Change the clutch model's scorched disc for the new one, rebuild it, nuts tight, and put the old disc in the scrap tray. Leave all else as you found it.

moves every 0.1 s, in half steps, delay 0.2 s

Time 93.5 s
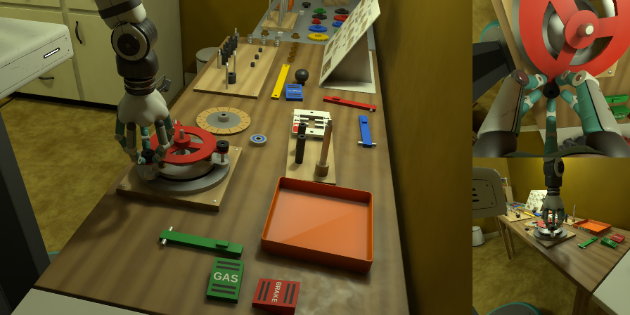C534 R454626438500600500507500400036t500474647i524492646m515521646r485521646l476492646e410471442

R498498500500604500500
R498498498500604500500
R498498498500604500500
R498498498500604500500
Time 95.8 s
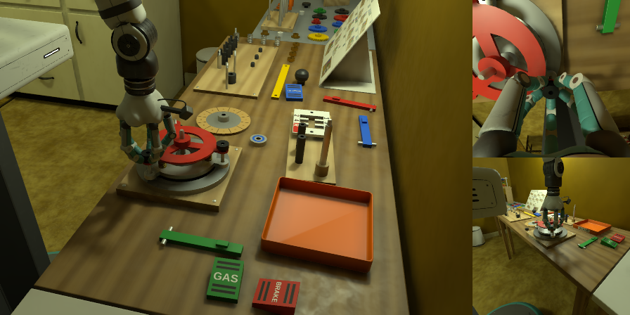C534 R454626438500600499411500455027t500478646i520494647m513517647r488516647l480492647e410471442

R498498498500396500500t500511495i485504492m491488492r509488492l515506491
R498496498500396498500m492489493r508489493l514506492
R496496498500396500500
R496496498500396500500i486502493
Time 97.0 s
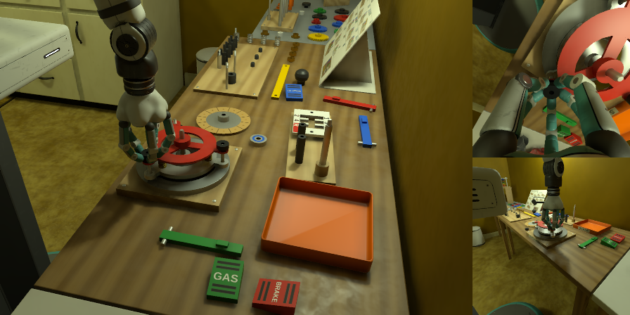C534 R454626438500600500596500470024t500481646i519495646m512517646r489516646l482493646e410471442

R496494498500396500500
R496494498500396500500
R496494498500396500500
R496494498498396500500
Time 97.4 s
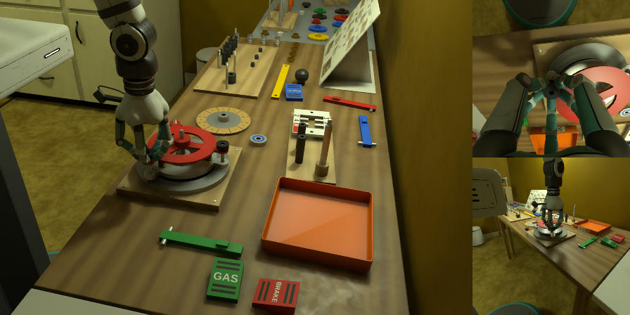C534 R454626438500600500588500547024t500481646i519495646m512517646r489516646l482493646e410471442

R496494498498396500500
R498494500500396500500
R498496500500396500500
R498498498500396500500
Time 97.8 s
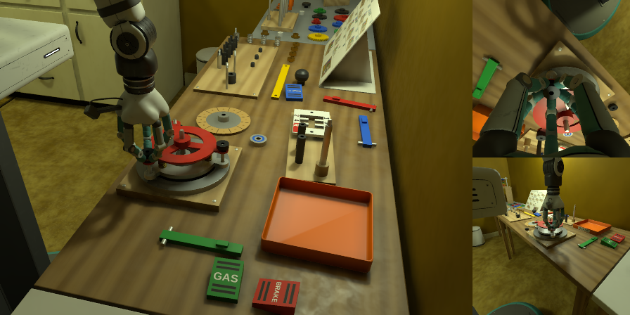C534 R454625438500600500528500596024t500481646i519495646m512517646r489516646l481493646e410470442

R498498498500400500500
R496498498500432500500
R496498500500474500500
Rt500510495m491489493l513506493
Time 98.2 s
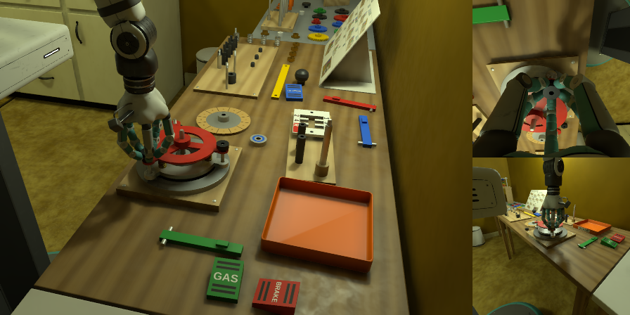C534 R454625438500600500461500592024t500481646i519495646m512517646r489516646l481493646e409470442

hold
R496496498
R498484496500508500500
R500468492500516500500
R503462480500526500500t500509496i488502494m492491494r507491495l511505494
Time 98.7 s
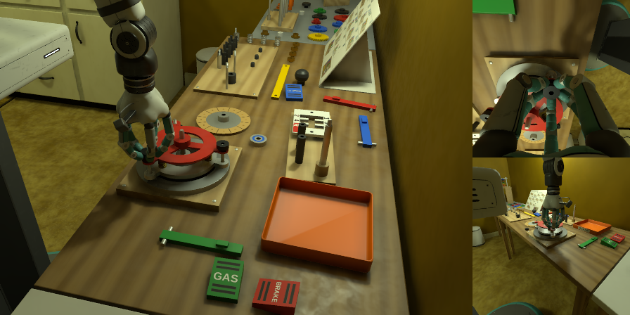C534 R454623438500600500463500593024t500481646i519495646m512517646r489516646l481493646e408470442

R506466468500534500500t500507496i491501495m493493495r505493496l508504495
R512474457500538500500t500508496i490501495m492492495r506492495l510505495
R513482449500538500500t500509495i488502494m492490494r507490494l511506493
R513486445500538500500t500510495i487502493m491489493r508489493l513506493
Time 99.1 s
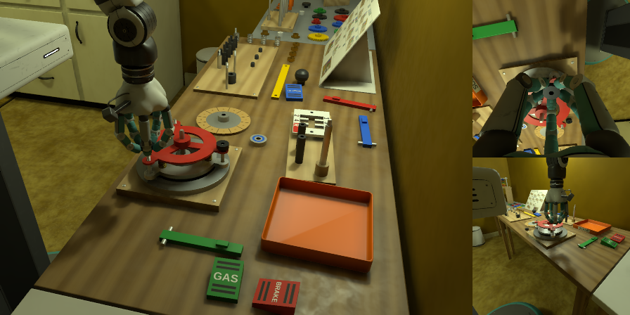C534 R455617431500600500484500599024t500481646i519495646m512517646r489516646l481493646e403467440

R513490441500538500500
R515494439500536498500
R515496437500536500500t500507496i491501495m493492495r506492495l508505495
R517498435500538500500i491500496r506493496
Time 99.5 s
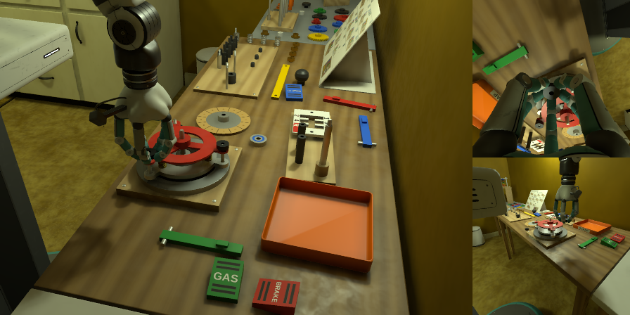C534 R459615419500600500513500599024t500481646i519495646m512517646r489516646l481493646e404468435

R516498433498538500500
R515498435498538500500i491501496
R517498435500538500500
R515500435500538500500
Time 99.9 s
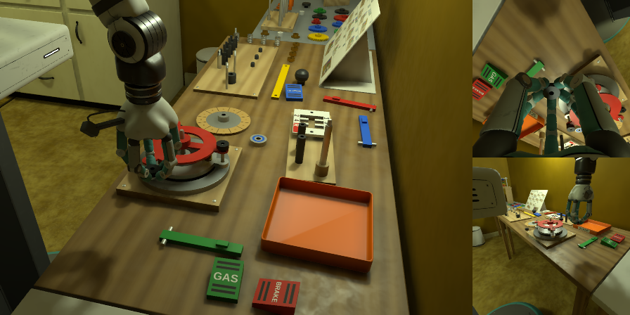C534 R463615404500600500542500591024t500481646i519495646m512517646r489517646l481494646e407471429

R515500437500538500500
R515502439498536498500
R515506443498536498500
R513510449500538500500
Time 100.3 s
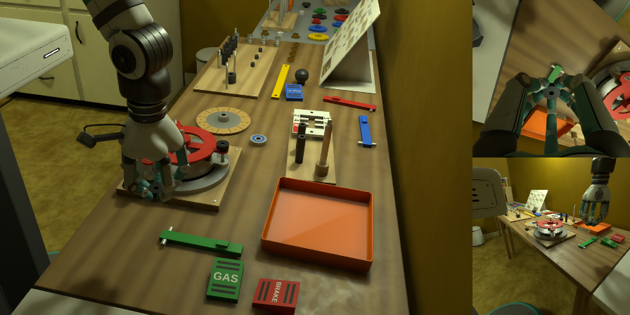C534 R467616389500600500568500573024t500481645i519495646m512517646r489517646l481494646e410474422

R511516453500538500500
R510522457498538500500
R506528464498538500500
R504536472500536500500
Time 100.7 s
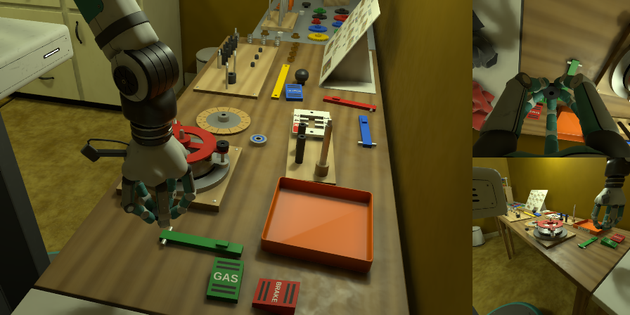C534 R470619380500600500585500553024t500481645i519495646m512517646r489517646l481494646e414480416

R505544480500536498500
R501560490500530498500i492501496r505492495l508504496
R500574496500518500500
R498580498498508500500t500508496i490502495m492491494r506491494l510504495
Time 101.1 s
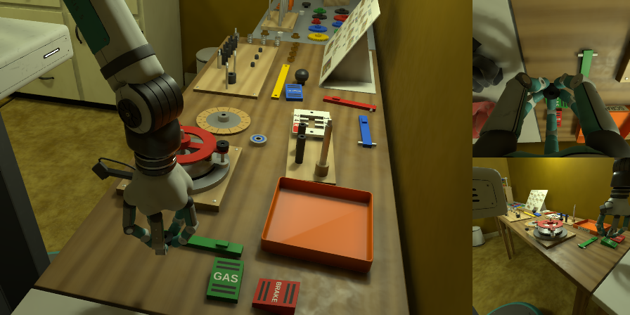C534 R471632375500600500596500527024t500481646i519495646m512517646r489516646l481494646e419487410

R498576500t500509495i489502494m491490493r507490494l511505494
R498558502t500511494i487503493m491488492r508489493l512506493
R498536500
R498516500t500509495i490502495m492490493r507490494l511505494
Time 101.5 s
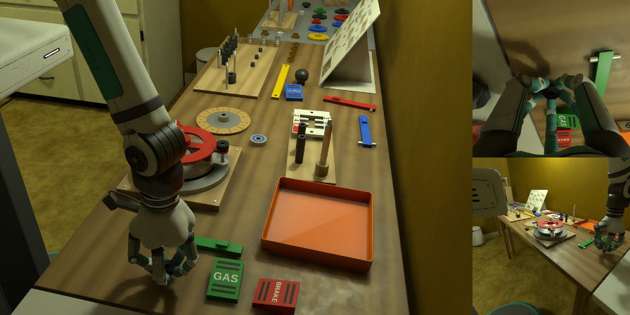C534 R471646375500600500597500525024t500481645i519495645m511517646r489516646l481493646e426498406

Rt500507497i492501497m493492495r506493496l508504496
hold
hold
Rl508505496
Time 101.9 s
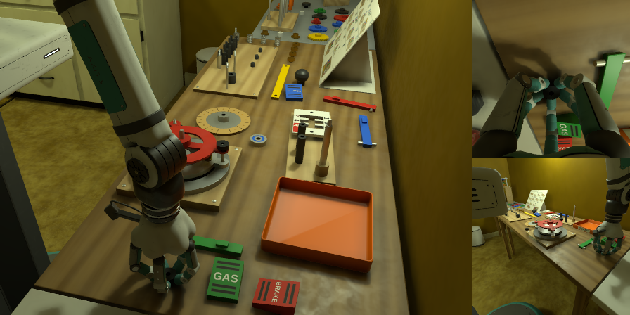C534 R471649375500600500597500525024t500481646i519495646m512517646r489516646l481493646e427499405

hold
R498498502
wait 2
Rt500507497i493501497m494493496r505494497l507504497
Rt500503499i497500499m498497499r502497499l503502499
R500496500t500499500i501500500m501500500r500500499l500500499
Rr500500499l499500500
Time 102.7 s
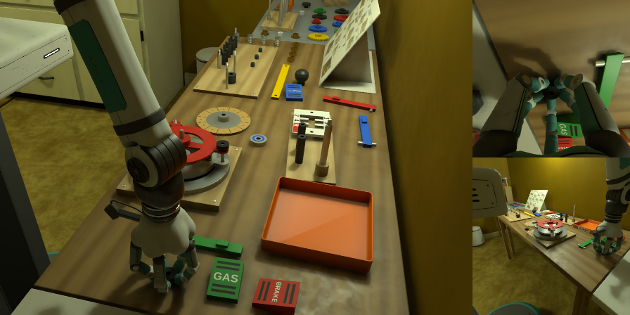C534 R471648375500600500597500525025t500480646i520495646m512518646r488517646l480493647e427499405

Rm500501500r500501500
Rt500499500i501500500r499501500l499500500
R498496500t500498500i502499500m501502500r498502500l498499500
R498490500t500494500i505498500m503505500r497504500l495499500
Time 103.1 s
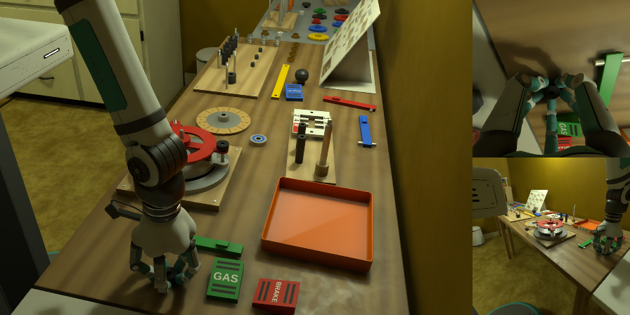C534 R472648375500600500597500525028t500479646i521495646m513519646r488518646l479493647e427499405

R498480502i505497500m503504500r497504500l495499500
R498466502t500496500m502502500l496499500
R498442500
R498422500i501499500r499501500
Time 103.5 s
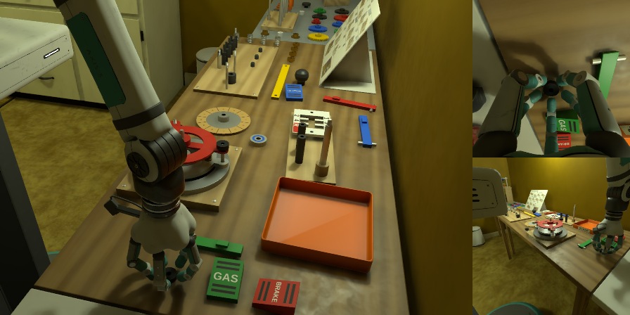C534 R472644375500600499597500525038t500473646i526493646m516523646r485522646l475492646e425496406

R498414500502502500500
R498416500502506500500
R500428506500520500500
R503442514500532500500
